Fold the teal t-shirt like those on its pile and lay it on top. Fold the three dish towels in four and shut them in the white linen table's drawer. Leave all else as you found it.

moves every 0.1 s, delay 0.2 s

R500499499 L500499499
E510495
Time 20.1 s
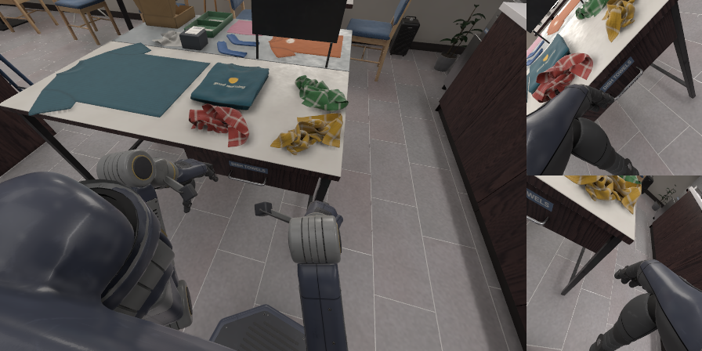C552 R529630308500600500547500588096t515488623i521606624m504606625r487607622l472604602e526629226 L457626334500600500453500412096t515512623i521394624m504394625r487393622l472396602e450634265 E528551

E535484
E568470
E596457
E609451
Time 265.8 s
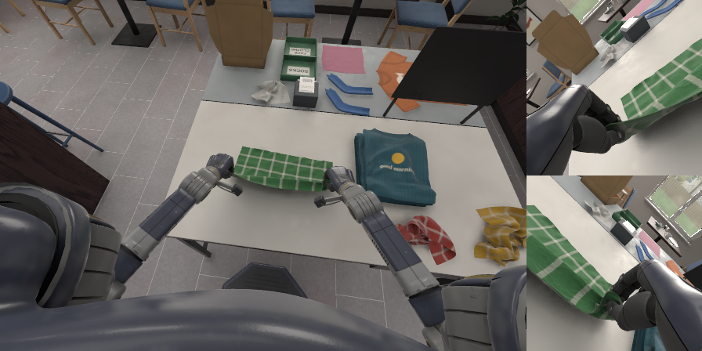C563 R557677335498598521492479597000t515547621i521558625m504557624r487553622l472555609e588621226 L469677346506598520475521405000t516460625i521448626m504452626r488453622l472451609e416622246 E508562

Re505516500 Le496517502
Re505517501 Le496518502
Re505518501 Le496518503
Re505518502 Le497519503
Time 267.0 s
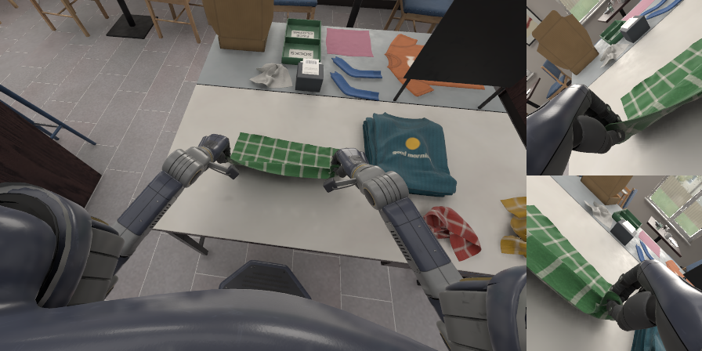C563 R557652335498598521492479597000t515547621i521558625m504557624r487553622l472555609e594619229 L469652346506598520475521405000t516460625i521448626m504452626r488453622l472451609e412620249 E508562

Re504519506 Le501520508
Re504518507 Le501520508
Re504518508 Le501520509
Re504518508 Le500520509
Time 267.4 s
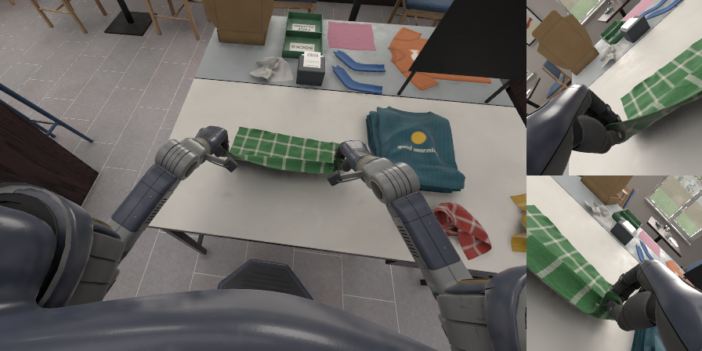C563 R557642335498598521492479597000t515547621i521558625m504557624r487553622l472555609e595617231 L469642346506598520475521405000t516460625i521448626m504452626r488453622l472451609e412619252 E508562

R500500499e504516508 L499500499e499517510
Re504512507 Le499513509
Re504509506 Le499510507
R501500499e503507504 Le499508506
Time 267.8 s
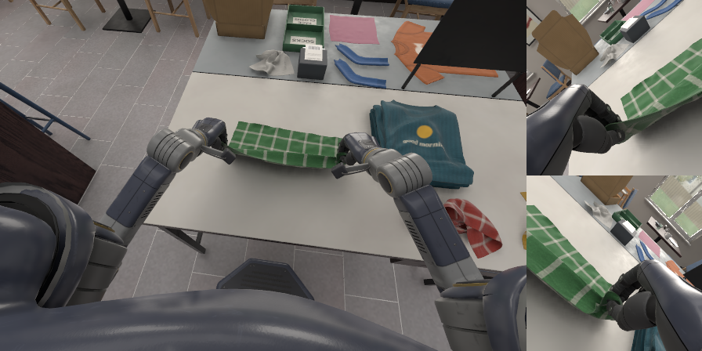C563 R557634335498598521492479597000t515547621i521558625m504557624r487553622l472555609e597617235 L469634346506598520475521405000t516460625i521448626m504452626r488453622l472451609e412620256 E508562

Re502505503
L500501499
Re501502501 Le500503503
hold
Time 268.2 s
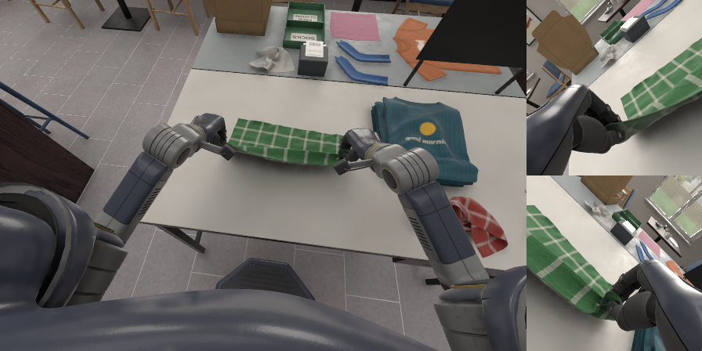C563 R557630335498598521492479597000t515547621i521558625m504557624r487553622l472555609e598617237 L469630346506598520475521405000t516460625i521448626m504452626r488453622l472451609e412620258 E508562

hold
hold
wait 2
R501505500498501500500 L500502504498501501500
R501511502496502500500 L502504509496501501500
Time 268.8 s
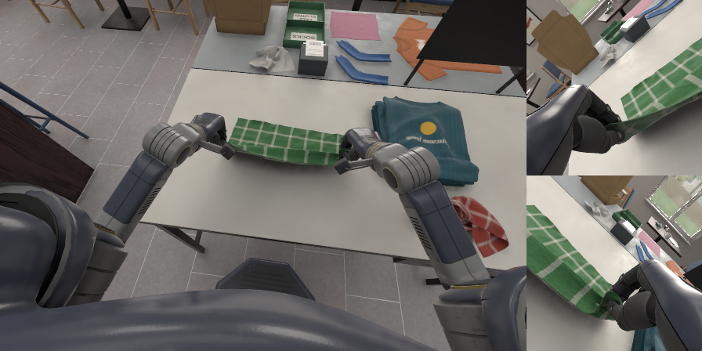C563 R557630335498598521492479597000t515547621i521558625m504557624r487553622l472555609e598617237 L469630346506598520475521405000t516460625i521448626m504452626r488453622l472451609e412620259 E508562

R502516506494503500500 L504507515495501502500
R503518508493503500500 L505508519493502502500
R504517509492503499500 L505508521492502502500
R504515510492503499500 L505508521493502502500
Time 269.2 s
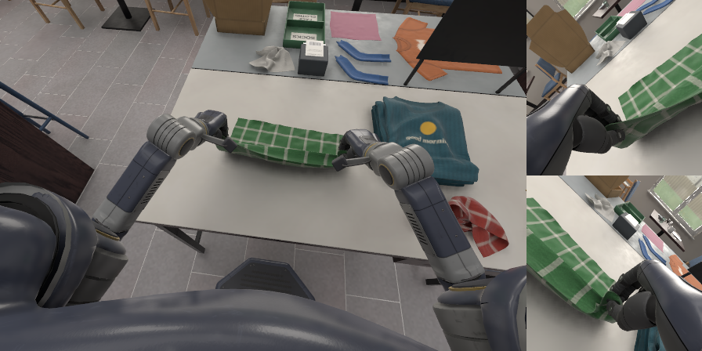C563 R558634336499599515495485599000t515547621i521558625m504557624r487553622l472555609e598617240 L470632350504599515473515405000t516460625i521448626m504452626r488453622l472451609e411618266 E508562

R504513511493502500500 L505508521493501502500
R504510512493501500500 L505508521494500502500
R505508513493500499500 L505508521494500502500
R505507515494500499500 L505508521494500502500
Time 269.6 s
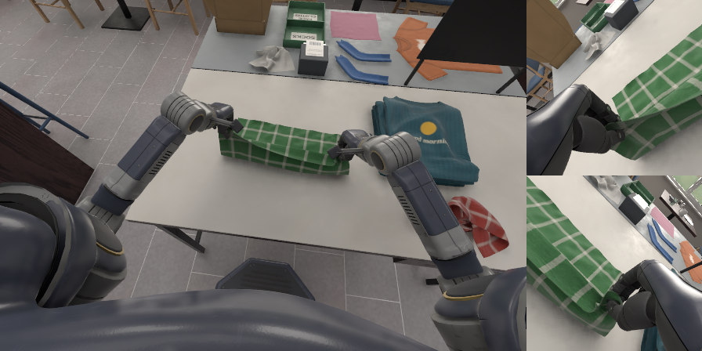C563 R559641341500600503498497600000t515547621i521558625m504557624r487553622l472555609e598615248 L472636359501600502470503405000t516460625i521448626m504452626r488453622l472451609e411613281 E508562

R504506516494500500500 L505508521494500503500
R504506517494500500500 L504509521494500503500
R505506516494500500500e503487524 L504509520495500502500
R505507515494500500500e502487523 L504510519495500501500
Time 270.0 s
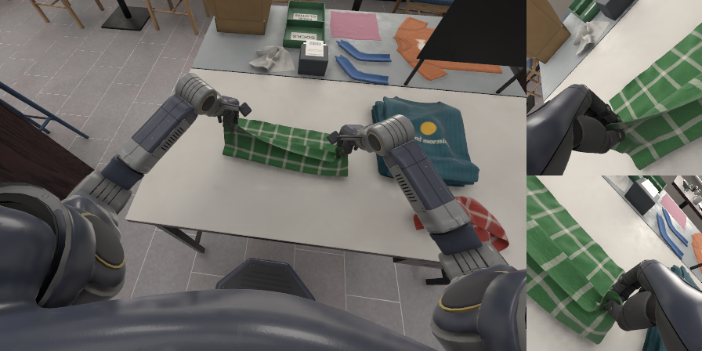C563 R561645347500600492498508600000t515547621i521558625m504557624r487553622l472555609e600611259 L475640368498600492470492405000t516460625i521448626m504452626r488453622l472451609e414607293 E508562

R504508515494500500500e499489522 L503511518495500502500
R503508515495500500500e497490521 L503512518495499502500
R503508514495500500500 L503513518495500502500
R504509514495500499500 L503515517495500502500
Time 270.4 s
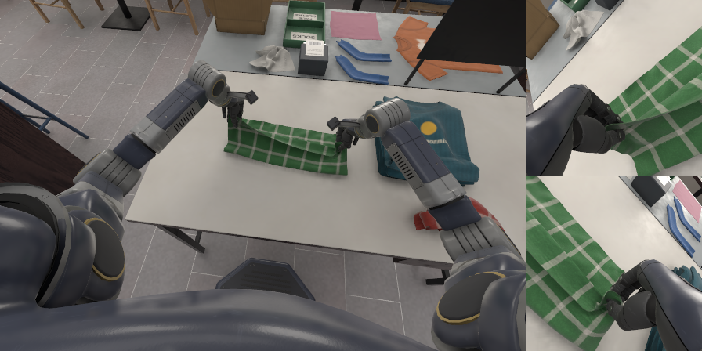C563 R563648354500598483498517598000t515547621i521558625m504557624r487553622l472555609e600606269 L477644377495599483470483406000t516460625i521448626m504452626r488453622l472451609e420602302 E508562

R504509514494500499500 L503515517495500502500
R504509513494500500500 L502515516495500502500
R503507510496500500500 L501513513496500501500
R502505507498500500500 L501509509498500501500
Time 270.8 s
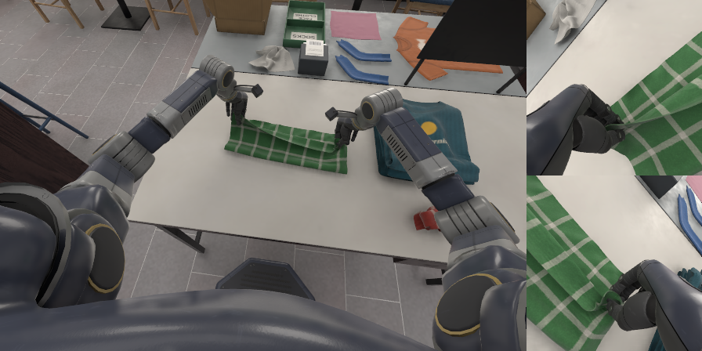C563 R564651360501597475498525597000t515547621i521558625m504557624r487553622l472555609e598602277 L478650383493597476471475408000t516460625i521448626m504452626r488453622l472451609e428597310 E508562

R501502503 L500504503499500501500
hold
hold
hold
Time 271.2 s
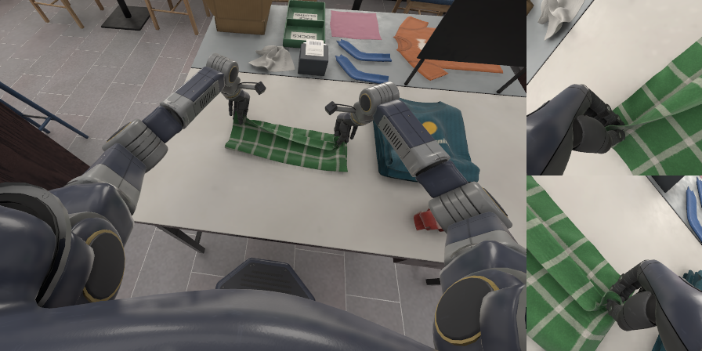C563 R565654364500595469498531595000t515547621i521558625m504557624r487553622l472555609e595599282 L479655389491595470472469409000t516460625i521448626m504452626r488453622l472451609e434594313 E508562

hold
R501501501499500499500 L500501500
R501502502498500499500 L500502502499500500500
R502503504498500500500 L500503503498500501500
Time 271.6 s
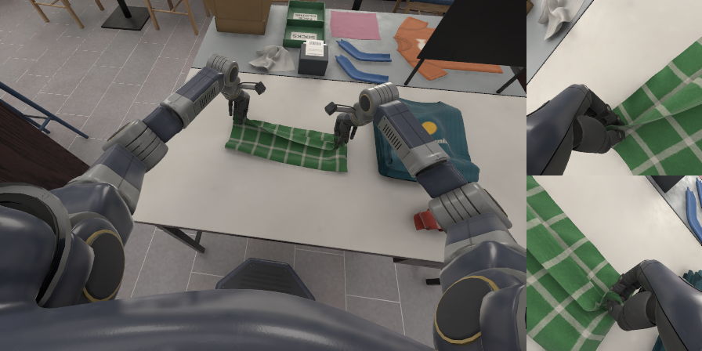C563 R565654364500595470498530595000t515547621i521558625m504557624r487553622l472555609e595600282 L479655389491595470472469409000t516460625i521448626m504452626r488453622l472451609e434594314 E508562

R502504505497500500500 L501503504497500501500
R502504506497500500500 L501504504497500501500
R502504506497500500500 L501504504498500501500
R502503504 L501503502498500501500
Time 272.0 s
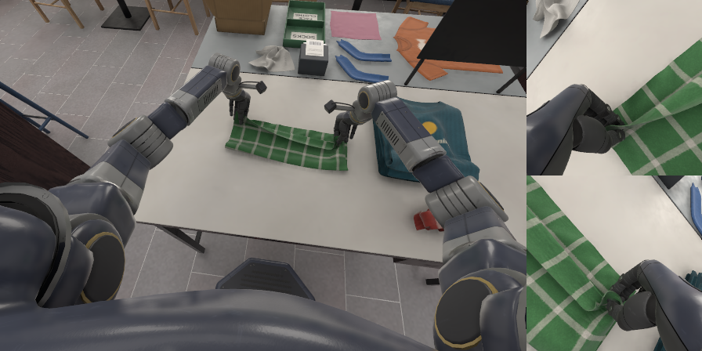C563 R565656366501594466498534594000t515547621i521558625m504557624r487553622l472555609e594598285 L479656390490594467472466410000t516460625i521448626m504452626r488453622l472451609e438592316 E508562

R501501503499500500500 L500501501
hold
hold
hold
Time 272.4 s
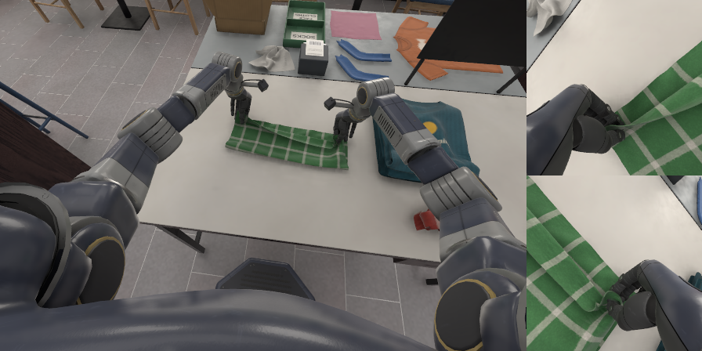C563 R566658368500593463498537593000t515547621i521558625m504557624r487553622l472555609e591596288 L480658392489593464472463411000t516460625i521448626m504452626r488453622l472451609e443590317 E508562

R500499499501500499500 L499499499
Rt502510496 L499498499501500500500t501479492i499512495m500505497r500499500
R501498499503500500500t502505498i500492497m500498499r500501500l500501500 L500497499503500499500t500492496i499502498m500497499r500493500l499495500
R501496499504500500500t501494501i500499499m500502500r500506500l500506500 L499496498504500499500t499498499i499499499m500495500l500494500
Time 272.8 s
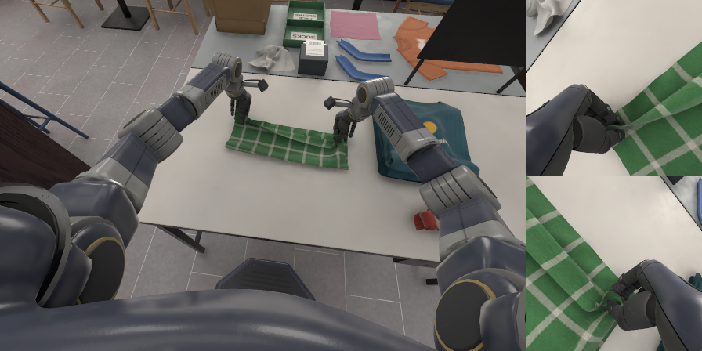C563 R566657369501593463498537593000t515547621i521558625m504557624r487553622l472555609e591596288 L480658392489593464473463411000t516460625i521448626m504452626r488453622l472451609e443590318 E508562

R500495499504500500500t500485503i500505500m500506501r500509500l501508500 L499495498504500499500t499510499i499490499m501487500r500489500l500486501
R499496499504500500500t500485503i500504500m500505501l500507500 L499495499504500498500t499505500i500496499m500493500r500495500l501494500
R499497499504500500500t500484503i500509501m500508501r500509500l500509500 L501497499503500498500t500512500i500489499m500488499r500492499l501490500e494500499
R500496499504500500500t500493501i500504500m500504500r500504500l500505500 L500497499503500499500t500504500i500496500m500496500r500495500l501496499
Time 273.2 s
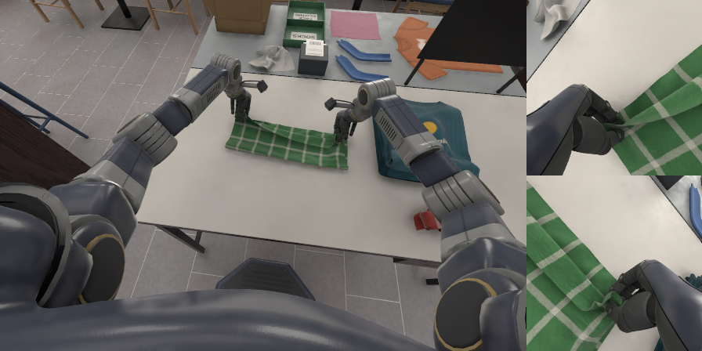C563 R566656369501595468498532595002t515541622i521558625m504559624r487558622l472560609e593597286 L480657392490595469472468410001t515461624i521445625m504445625r488446622l472443610e439592316 E508562

R500496499504500500500t500492500i500507500m500507500r500508500l500508500 L500495500504500499500t500510500i500490500m500490500r500488500l500490500
R500496499503500500500t500498500i500502500m500502500r500503500l500503500 L500496499504500499500t500504500i500496500m500497500r500493500l500495500
R499496499503500500500t500493500i500507500m500507500r500508500l500507500 L500496499504500499500t500509500i500491500m500491500r500490500l500490500
R499496499504500500500t500497500i500503500m500503500r500503500l500503500 L499496499503500499500t500504500i500497500m500497500r500496500l500496500
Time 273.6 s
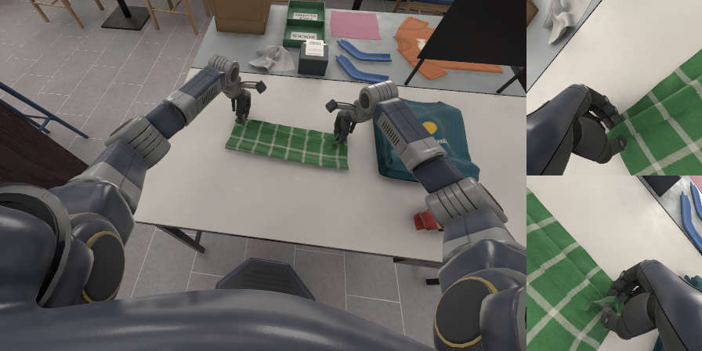C563 R566655369501596474499526596024t515527625i521566625m504566625r487566622l472569609e594599283 L480655393492596474472473408020t515470624i521435625m504435625r488437622l473434609e435593315 E508562

R500497499503500500500t500494500i500507500m500506500r500506500l500506500e503499497 L499497499502500499500t500507500i500494500m500493500r500493500l500493500
R500498499502500500500i500504500 L500498499502500499500
hold
hold
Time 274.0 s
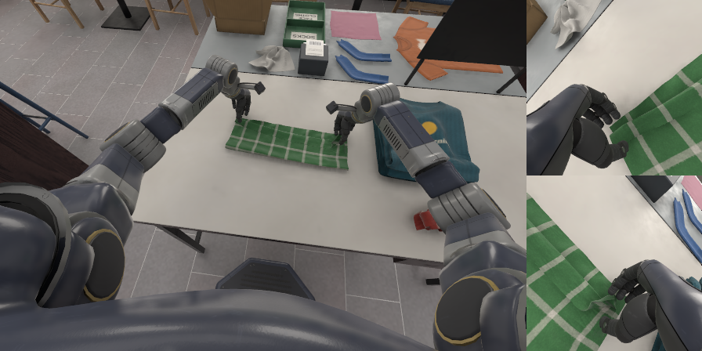C563 R566654369501598478499522598035t515522624i521572625m504572625r487573622l472575609e595600281 L480654393494598479471478407035t515478624i521428625m504428625r488428621l472426610e433594313 E508562

R500499499
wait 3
R500499500 L500498498
hold
hold
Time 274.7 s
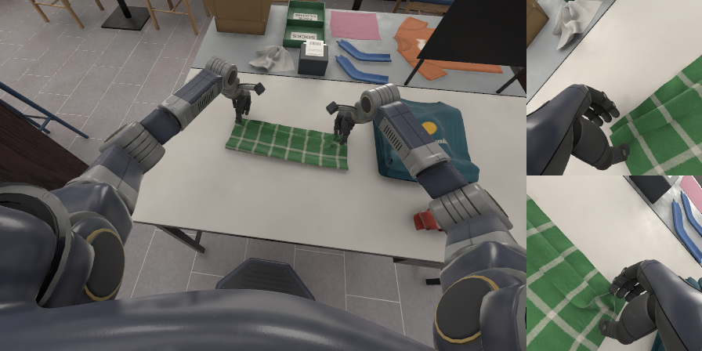C563 R566654370501598479499521598041t515519625i521575625m504575625r487576622l472577609e596600281 L480654393494598480471479407041t515481624i521425625m504425625r488424621l472423610e432594313 E508562

L500499499
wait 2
R499499497504501500500 L499499497504500499500
R497499495508502500500 L498499494507499498500
R496499493511503499500 L497500491511498497500
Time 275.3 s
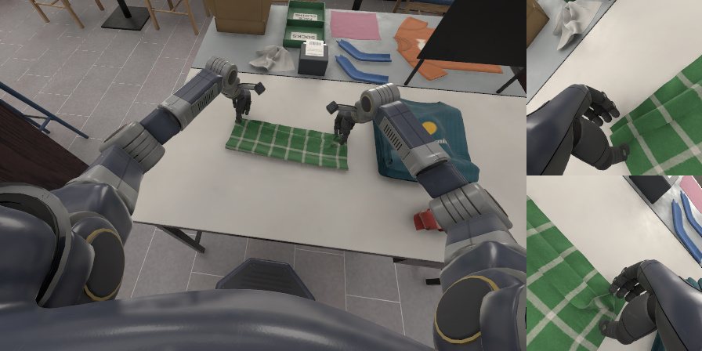C563 R566654370501598480499520598041t515519625i521575625m504575625r487576622l472577609e596600281 L480654393494598481471480406041t515481624i521425625m504425625r488424621l472423610e432594313 E508562

R496499492514503499500 L498499490514498496500
R495500493516503499500 L498500491515498496500
R495500494516504499500 L498500492515497496500
R496501496515504499500e493519475 L499500494515497496500
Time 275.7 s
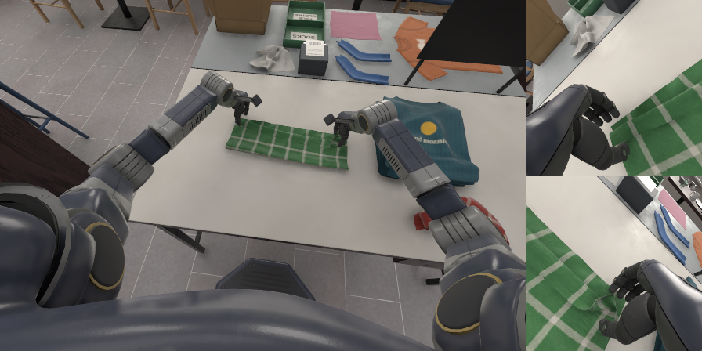C563 R565654368501600498503502600041t515519625i521575625m504575625r487576622l472577609e597606272 L479654391499600499473498404041t515481624i521425625m504425625r488424621l472423610e425602305 E508562

R496501497515504499500e490518476 L499501495515498496500
R496501497516504499500e484520474 L499501496515498496500
R496502497516504499500 L499501496515498496500
R497507499515502499500 L499507498514498496500
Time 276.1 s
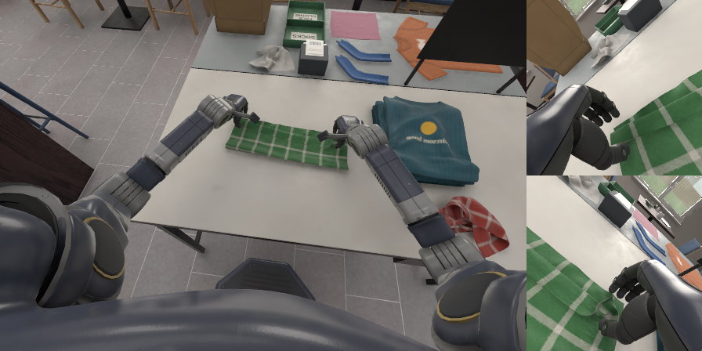C563 R563654368503598522509478597041t515519625i521575625m504575625r487576622l472577609e593615261 L479654389505597522477522405041t515481624i521425625m504425625r488424621l472423610e422612293 E508562

R498511502513501498500 L500512500513499497500
R499508508 L501509506e507505495
R500503514502500500500 L502504512502500500500e502495512
R502500520 L503500519
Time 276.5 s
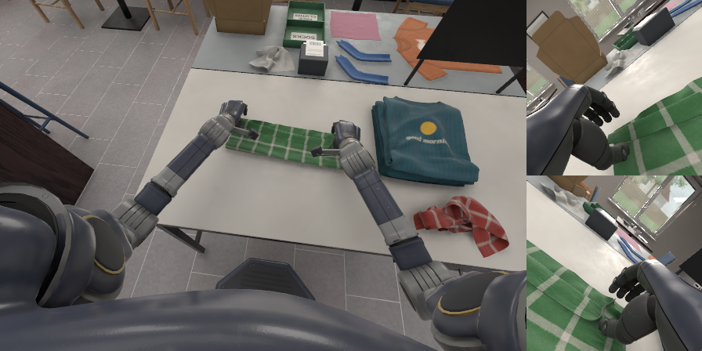C563 R562657369505591541512459590041t515519625i521575625m504575625r487576622l472577609e584624250 L479657390509591540481541411041t515481624i521425625m504425625r488424621l472423610e426620281 E508562

R502499523 L505500522
R502498525 L505499523
R502498525 L505498522
R501498522 L505498519
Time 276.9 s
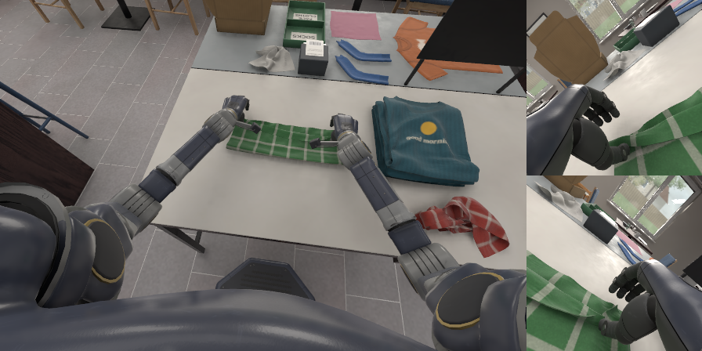C563 R562658379505591541511458590041t515519625i521575625m504575625r487576622l472577609e585621258 L481658399509591541481542411041t515481624i521425625m504425625r488424621l472423610e427617288 E508562

R500497518e502489521 L506497516
R497493513e502490518 L507493510
R493488510 L508488505
R492487506 L508487502
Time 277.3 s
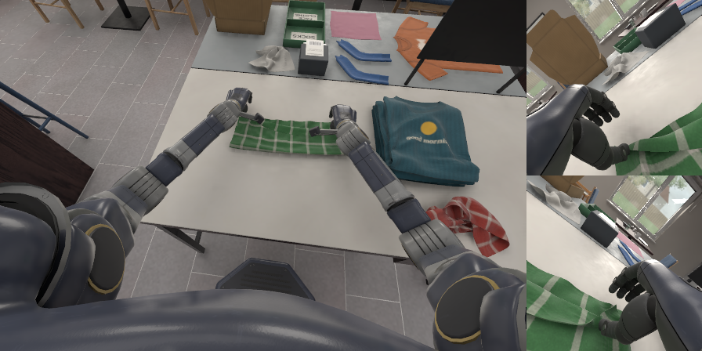C563 R563657388505591541512458590041t515519625i521575625m504575625r487576622l472577609e586616268 L484657407509591541481542411041t515481624i521425625m504425625r488424621l472423610e431612297 E508562

R493489503 L507487500
R495493501 L503492499
hold
hold
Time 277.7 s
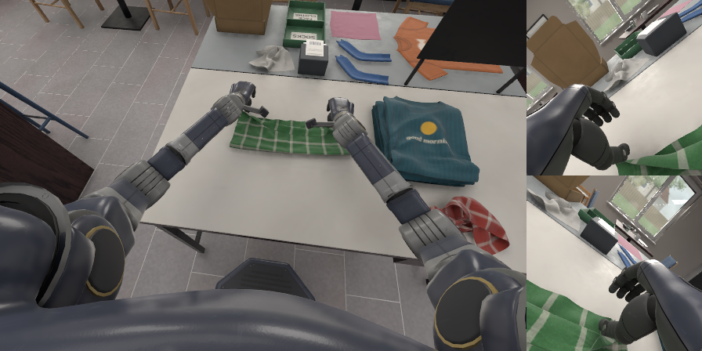C563 R559652391505591542512458590041t515519625i521575625m504575625r487576622l472577609e586613273 L487652409509591541481542411041t515481624i521425625m504425625r488424621l472423610e432610299 E508562

hold
R490498497497500500500t500504500i500499500m500499500r500498500l500498500 L492493499499501500500
R478496495494500500500t501509499i500497500m500498500r500494500l500494500 L482486499e481489504
R466495493490500501500t500505500i500495500m500495500r500495500 L473479497498502500500e472485503
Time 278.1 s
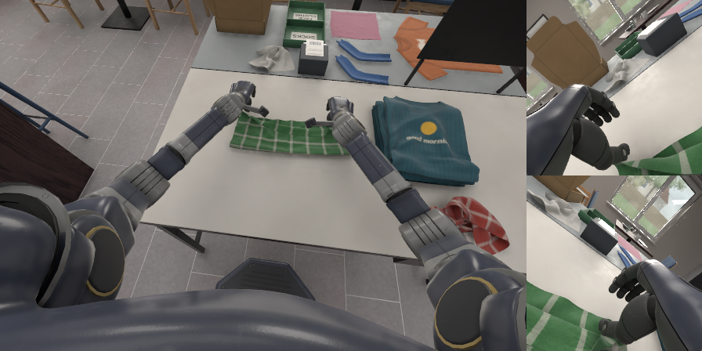C563 R559652391505591541512459590041t515519625i521575625m504575625r487576622l472577609e586613273 L486652409509591541481542411041t515481624i521425625m504425625r488424621l472423610e432610300 E508562

R460495491487500502500t500505500i500495500m500495500r500495500l501495500 L468475493496503501500
R460496489485500502500i500495500m500495500r500495500l501495500 L468473489495503501500
R463499487485500502500t500504500i500495500m500495500r500495500l500495500e487486524 L472474486495503501500
R468505486487500502500t500504500i500495500m500495500r500495500l500495500 L476474481494503502500
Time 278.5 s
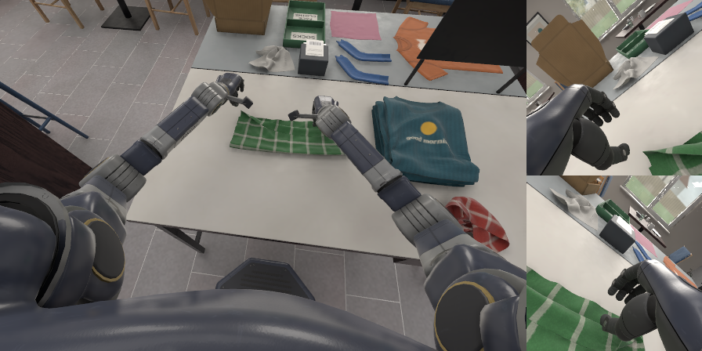C563 R546651388504596528512472595030t515525624i521570625m504571625r487570622l472572609e582610280 L476644407509592538478539410041t515481624i521425625m504425625r488424621l472423610e421605299 E508562

R473510485489500502500t500504500i500495500m500495500r500495500l500496500 L479475477493503502500
R480513486491500501500t500501500i500499500m500499500 L485480477494502502500
R487512490494500501500t500507498i500496499m500498499 L491486481495502502500
R494507494t500502500i500498500m500498500 L496493489
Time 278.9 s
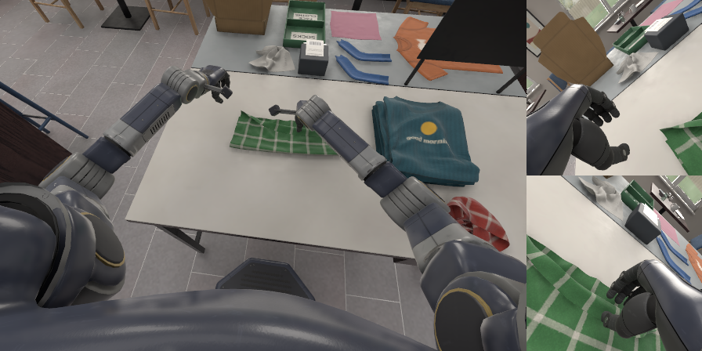C563 R530654380501600507513493599019t515530624i521564625m504564625r487563622l473565609e577606288 L464632398508596528473529408041t515481624i521425625m504425625r488424621l472423610e408599296 E508562

Rt500507498i500496499m500498499
R501500499500499500500t501512496i499494498m500496499
Rt500501500i500499500m500499500
Rt500503499i500498500m500499500
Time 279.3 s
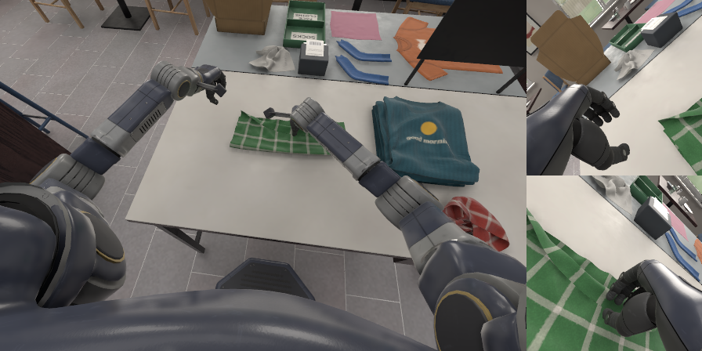C563 R528657378500600503513497599011t515536623i521560625m504562625r487562622l473564609e574607288 L462630394508597525471526408041t515481624i521425625m504425625r488424621l472423610e405597294 E508562

Rt499491503i500504502m500501501
hold
L501499499
hold
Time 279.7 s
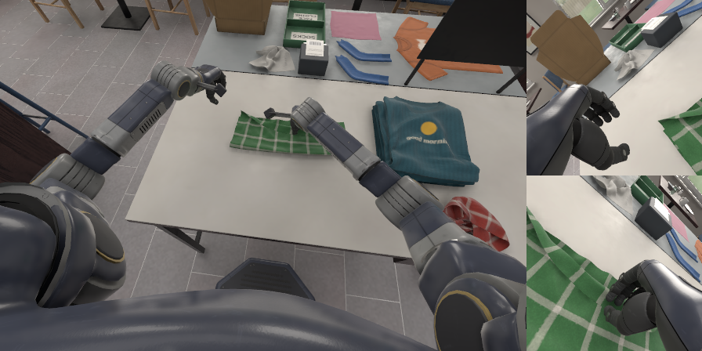C563 R528657378500600503512497599009t515536623i521560625m504561625r487562622l473564609e574607288 L462630394508597525471526408041t515481624i521425625m504425625r488424621l472423610e405597294 E508562

hold
L501499499
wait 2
R500503499
R500507499
R501508499
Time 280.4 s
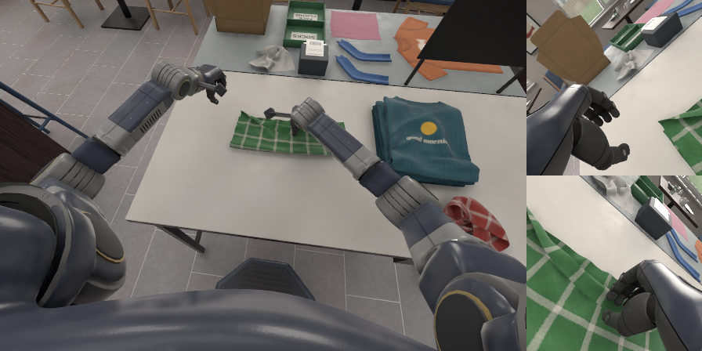C563 R528657378500600503512497599014t515532624i521562626m504561625r487562622l473564609e574607288 L462630394508597525471526408041t515481624i521425625m504425625r488424621l472423610e405597294 E508562

R501507499
R500504499
hold
hold
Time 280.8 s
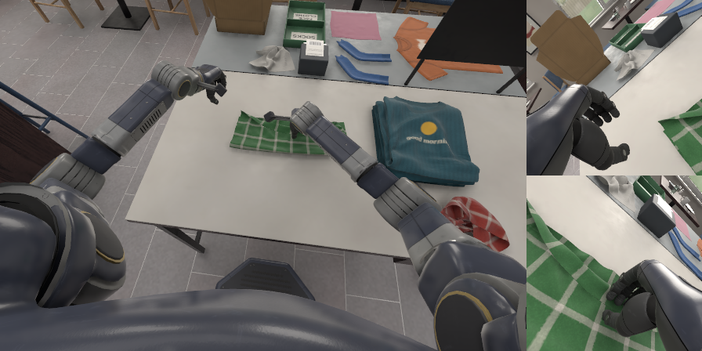C563 R528661378500600503512497599014t515532624i521562626m504561625r487562622l473564609e574607288 L462630394508597525471526408041t515481624i521425625m504425625r488424621l472423610e405597294 E508562

R501499499
hold
R502499499
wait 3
R501499500t500497500i500503500m500503500r500503500l500503500
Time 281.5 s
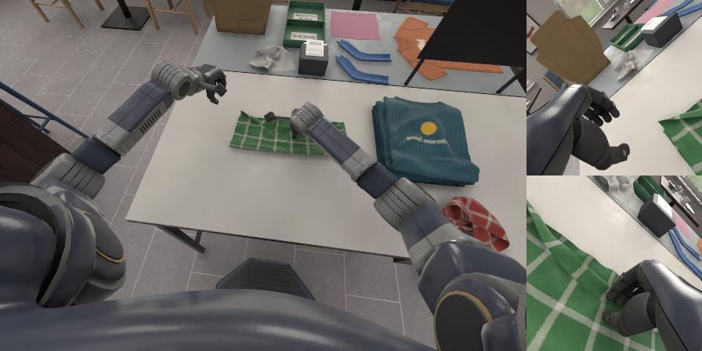C563 R528661379500600503512497599014t515532624i521562626m504561625r487562622l473564609e574608288 L462630394508597525471526408041t515481624i521425625m504425625r488424621l472423610e405597294 E508562

R501499502t500496500m500504500r500504500
R501499503t500494500i500505500m500505500r500505500l500505500
R501499502t500497500i500503500l500503500
R501499501t500495500i500505500m500505500r500505500l500505500
R500500502t500497500i500503500m500503500r500503500l500503500
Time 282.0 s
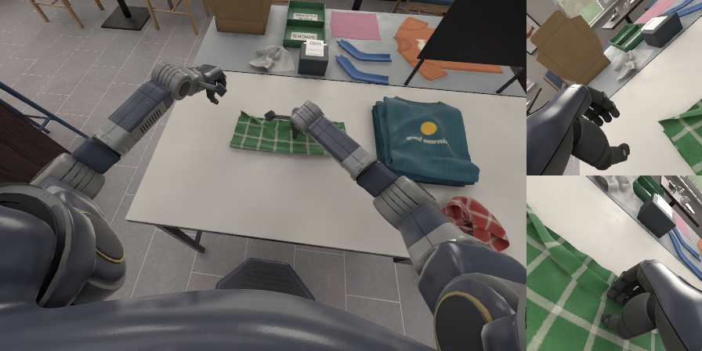C563 R528661380500600503512497599023t515528624i521566626m504566625r487566622l473568609e573607288 L462630394508597525471526408041t515481624i521425625m504425625r488424621l472423610e405597294 E508562

R500500502t500494500i500506500m500506500r500506500l500506500
R501499502t500497500i500503500m500503500r500503500l500503500
R501499502t500494500i500506500m500506500r500506500l500506500
R501499502t500497500i500503500m500503500r500503500l500503500
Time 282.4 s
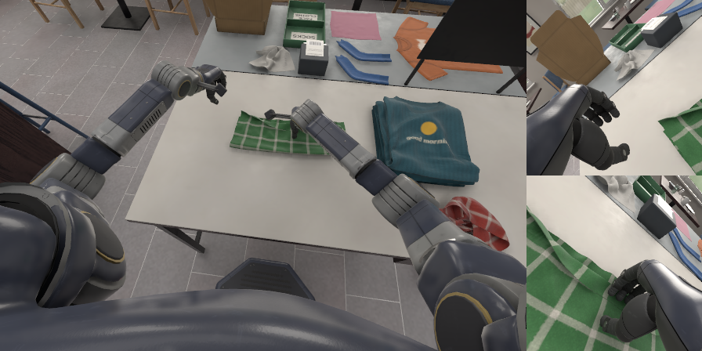C563 R528661381500600503512497599031t515524624i521570626m504570625r487571622l472573609e573606289 L462630394508597525471526408041t515481624i521425625m504425625r488424621l472423610e405597294 E508562

R501499502t500493500i500506500m500506500r500506500l500506500
R501499502t500497500i500503500m500502500r500502500l500502500
R501499502t501493500i500506500m500506500r500506500l500506500
R501499502t501497500i500503500m500503500r500503500l500503500
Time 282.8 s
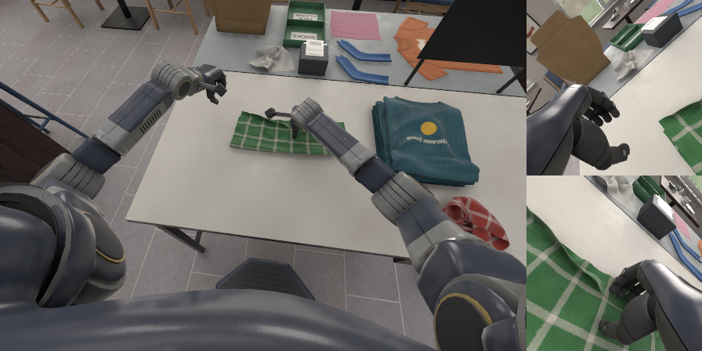C563 R528661383500600503512497599044t514517624i521577626m504577625r487577622l472579609e572606290 L462630394508597525471526408041t515481624i521425625m504425625r488424621l472423610e405597294 E508562

R501499502t500494500i500506500m500506500r500506500l501504500
R501499502t500497500i500503500m500503500r500503500l500503500
R501499502t500493500i500506500m500506500r500506500l501504500
R501499502t500497500i500503500m500503500r500503500l500504500
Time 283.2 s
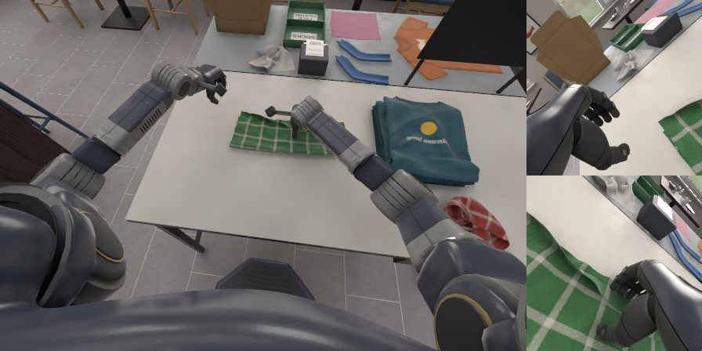C563 R529661384500600503512497599053t515513624i521581626m504581625r487581622l472583609e571605291 L462630394508597525471526408041t515481624i521425625m504425625r488424621l472423610e405597294 E508562

R501499502t500494500i500506500m500506500r500506500l500504500
R501499502
R501499502t500493500i500506500m500506500r500506500l500505498
R501499501t500496500
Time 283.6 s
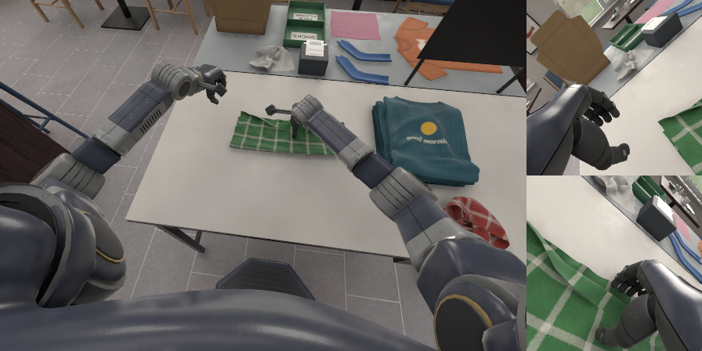C563 R529661385500600503512497599064t515507624i521587626m504586625r487587622l473589609e571604292 L462630394508597525471526408041t515481624i521425625m504425625r488424621l472423610e405597294 E508562

R501499501t500494500i500506500m500506500r500506500l500507497
R501499502l499506498
R501499502t500494500i500505500m500506500r500506500l499507497
R501499502
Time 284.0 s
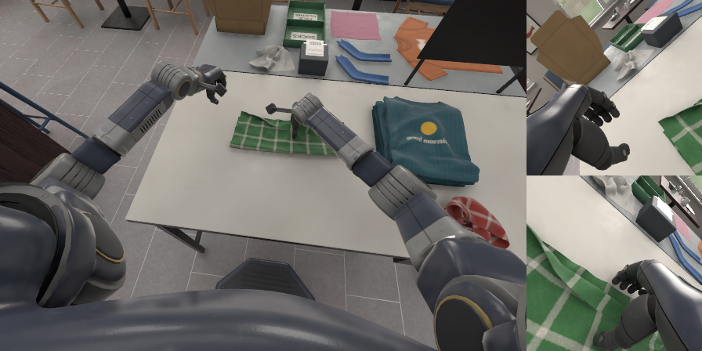C563 R529660386500600503512497599077t515501625i521593626m504593625r487593622l473592608e570604293 L462630394508597525471526408041t515481624i521425625m504425625r488424621l472423610e405597294 E508562

hold
hold
hold
R502491497499500500500t500502500m501499500r500498500l500501499
R504483495t500508501i500497500m501498500r500495500l500499501e507495502
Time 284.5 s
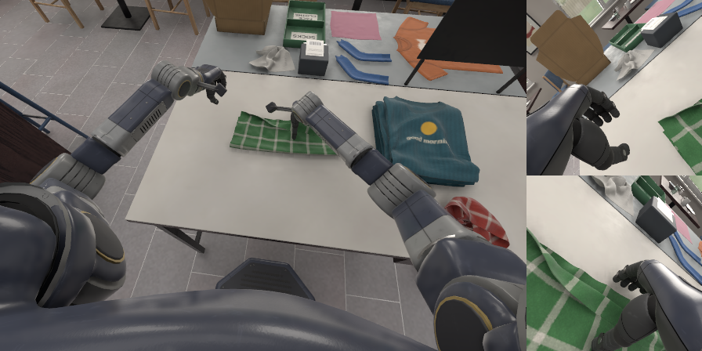C563 R529660388500600503512497599089t515495624i521598626m503599625r487599622l473597606e569603293 L462630394508597525471526408041t515481624i521425625m504425625r488424621l472423610e405597294 E508562

R505484493499500500500t500504500m500495500r500496500
R505491491t500503500i500497500m500495500r500496500l500497501
R505497491t500502499i500497499m500495500r500496500l500498501
R505499492t500503499i500493499m500495500r500496500l500496502
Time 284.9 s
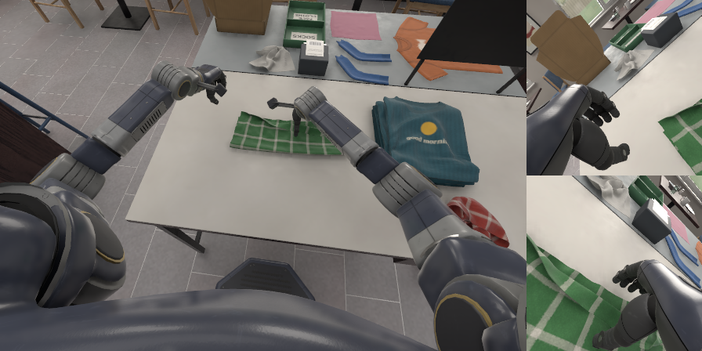C563 R530655386500600501512499599081t515500625i521596626m504596625r487595622l473595607e572602293 L462630394508597525471526408041t515481624i521425625m504425625r488424621l472423610e405597294 E508562

R504499492t500503500i500497500m500495500r500496500l500496501
R504500492t500505500i500494500m500495500r500496500l500497501
R505500492t500506500i500494500m500495500r500496500l500496501
R504499493i500496500m500495500r500496500l500494500
